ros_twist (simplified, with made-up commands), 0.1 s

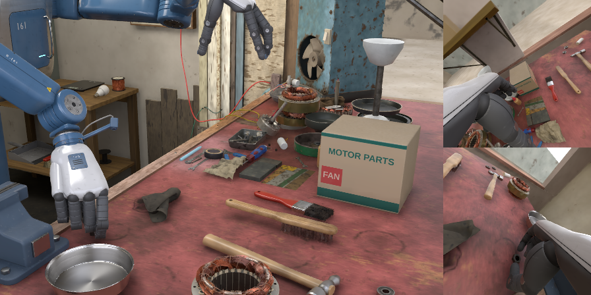R 648 -503 884, 1 0 -100, 68 -73 0, 20, tips 24 37 154, 24 95 156, 9 62 105, -14 57 94, -30 56 85. L 838 -79 1223, 0 0 -100, -100 0 0, 136, tips 21 15 175, 30 -149 177, 6 -149 178, -18 -150 173, -40 -147 146. Camera 1199 -1400 1452, -27 90 -34, 96 28 0

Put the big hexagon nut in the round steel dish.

right_twist: {linear: {x: -0.005, y: 0.000, z: -0.039}, angular: {x: 0.00, y: 0.00, z: 0.00}}
right_gripper: {position: 0.020}
right_thumb: {thumb_x: 0.000, thumb_y: 0.000, thumb_z: 0.000}
right_index: {index_x: 0.000, index_y: 0.000, index_z: 0.000}
right_middle: {middle_x: 0.000, middle_y: 0.000, middle_z: 0.000}
right_ring: {ring_x: 0.000, ring_y: 0.000, ring_z: 0.000}
right_little: {little_x: 0.000, little_y: 0.000, little_z: 0.000}
left_twist: {linear: {x: 0.000, y: 0.001, z: 0.000}, angular: {x: 0.00, y: 0.00, z: 0.00}}
left_gripper: {position: 0.136}
left_thumb: {thumb_x: 0.000, thumb_y: 0.000, thumb_z: 0.000}
left_index: {index_x: 0.000, index_y: 0.000, index_z: 0.000}
left_middle: {middle_x: 0.000, middle_y: 0.000, middle_z: 0.000}
left_ring: {ring_x: 0.000, ring_y: 0.000, ring_z: 0.000}
left_little: {little_x: 0.000, little_y: 0.000, little_z: 0.000}
